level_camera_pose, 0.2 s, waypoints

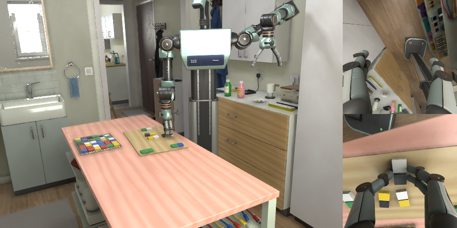R -46 537 1575, 0 100 1, 30 1 -95, 27, tips 0 -22 146, 12 22 147, -12 22 147. L 525 172 1628, 0 100 0, -100 0 4, 126, tips 0 75 145, 12 -74 147, -12 -74 147. Base. Camera 564, -1 26 97, 100 4 0
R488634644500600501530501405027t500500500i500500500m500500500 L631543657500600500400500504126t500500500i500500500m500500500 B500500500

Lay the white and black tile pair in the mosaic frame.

R488634644500600501530501405012t500502499i500497500m500498499
